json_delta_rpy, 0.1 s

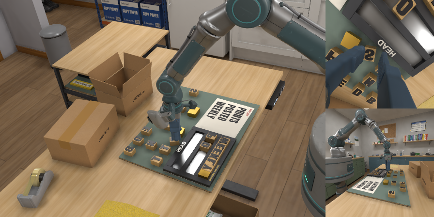R 617 -96 66, 0 0 -100, -16 99 0, 32. Base. Camera 362 856 982, 23 -75 -62, -97 -21 -10

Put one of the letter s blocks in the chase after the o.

{"arm": {"position": {"x": 4.7, "y": -0.7, "z": -2.4}, "rotation": {"roll": 0.1, "pitch": 0.0, "yaw": 1.0}}}
